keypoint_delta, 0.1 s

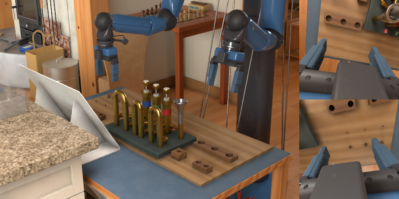R -193 655 1925, 0 100 0, -65 0 76, 94. L 231 592 1596, -22 95 -20, -68 0 73, 94. Base. Camera 829, -1 37 93, 100 3 0

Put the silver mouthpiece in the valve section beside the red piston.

done
